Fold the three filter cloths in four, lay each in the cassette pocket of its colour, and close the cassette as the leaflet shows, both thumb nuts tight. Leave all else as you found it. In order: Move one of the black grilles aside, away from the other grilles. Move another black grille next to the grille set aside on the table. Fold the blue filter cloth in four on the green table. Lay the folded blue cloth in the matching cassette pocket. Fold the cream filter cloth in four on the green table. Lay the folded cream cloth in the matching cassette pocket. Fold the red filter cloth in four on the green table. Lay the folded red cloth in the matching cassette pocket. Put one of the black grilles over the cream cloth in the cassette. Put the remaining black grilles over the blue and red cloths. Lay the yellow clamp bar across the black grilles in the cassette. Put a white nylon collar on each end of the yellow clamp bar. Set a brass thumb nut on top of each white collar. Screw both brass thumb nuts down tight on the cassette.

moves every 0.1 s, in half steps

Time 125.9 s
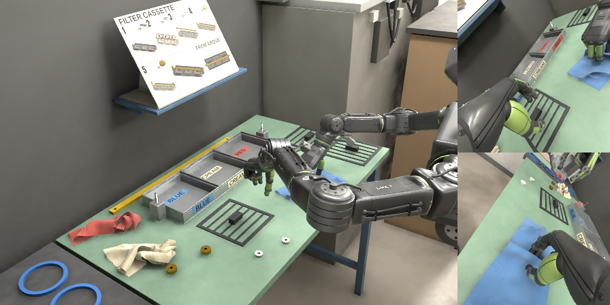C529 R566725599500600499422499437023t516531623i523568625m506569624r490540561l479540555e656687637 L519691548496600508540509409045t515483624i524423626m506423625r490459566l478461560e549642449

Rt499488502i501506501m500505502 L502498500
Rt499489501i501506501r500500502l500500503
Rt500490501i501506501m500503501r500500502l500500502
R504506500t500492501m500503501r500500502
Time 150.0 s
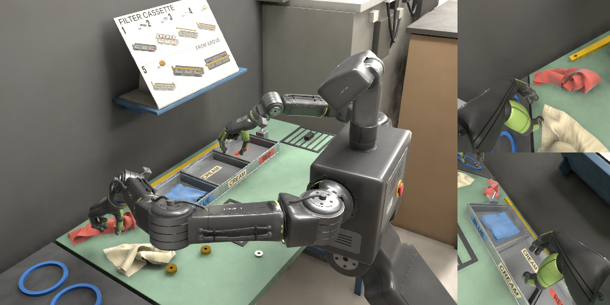C529 R498693609483598503402482512044t515517624i524576625m506577625r490541566l478539560e602665625 L404706521496600502592505461034t515476624i524428626m506427625r490459566l479461559e465646444

hold
Lt500501500
hold
hold
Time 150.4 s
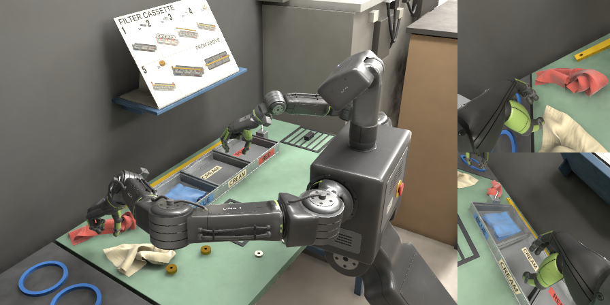C529 R499693609482598502402482511044t515517624i524576625m506577625r490541566l478539560e604664625 L403706521495600502593505464036t515479625i524428626m506427625r490459566l479461559e465646444

hold
L502512500500502498500t500499500i500501500m500501500
L500530500500502496500t500498500i500502500
L500538500498502494500t501493499i500504499m500503499
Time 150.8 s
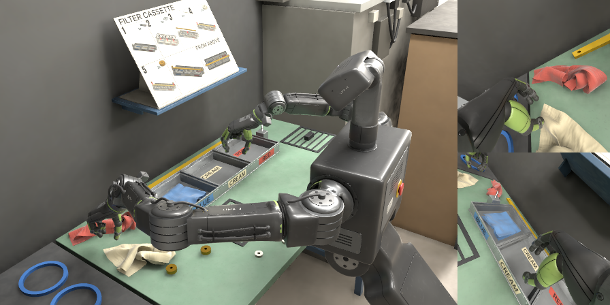C529 R499693609482598502402482511044t515517624i524576625m506577625r490541566l478539560e604664625 L403711521497600501593503463034t515478625i524429626m506428625r490459566l479461559e465648445

L498536500498504496500t500497500i500503500m500503500
L500536500498504496500t500493498i500504499m500503499
L502534500500502496500t500501500i500499500m500499500
L502526500i500499500m500500501
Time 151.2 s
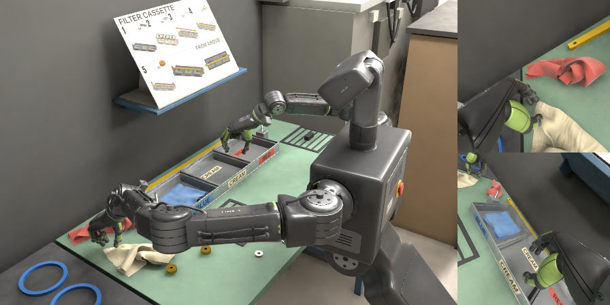C529 R499693609482598502402482511044t515517624i524576625m506577625r490541566l478539560e604664625 L402718521500600500592500461025t515472623i524432625m506431624r490459566l479461559e465652448

L500516498m500500501
L500510498
L502510498
L502510500
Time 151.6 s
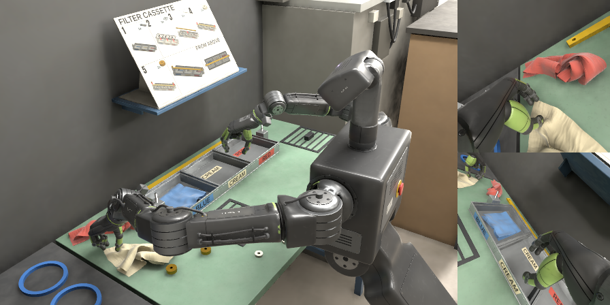C529 R499693609482598502402482511044t515517624i524576625m506577625r490541566l478539560e604664625 L402722521500600500592500461029t515475624i524431625m506431625r490459566l479461559e465654448

L502510498
L502510498e499502508
L502510498e499502508
Le500502504
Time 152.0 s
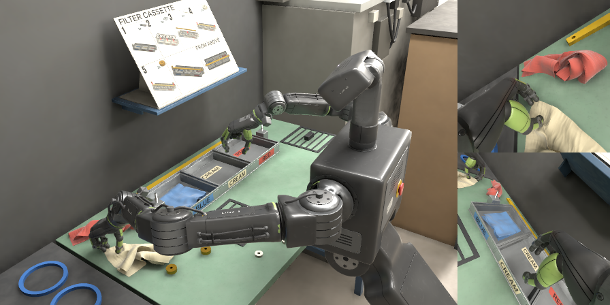C529 R499693609482598502402482511044t515517624i524576625m506577625r490541566l478539560e604664625 L402723521500600500592500461028t515475624i524431625m506432625r490459566l479461559e465655449

hold
hold
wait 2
Lt500492499i500503500m500504499r500500499l500500499
Lt501483496i499507499m500508498r500500497l500500497
